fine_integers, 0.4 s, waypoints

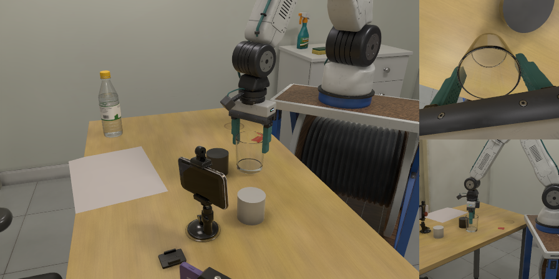R 678 -182 78, 0 0 -100, -12 -99 0, 79. Camera 1437 140 470, -78 -46 -42, -50 86 -1
67793,-18178,7792,-31342,1954,43,7923

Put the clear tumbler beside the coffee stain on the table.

67824,-18183,10976,-31344,1954,33,7100
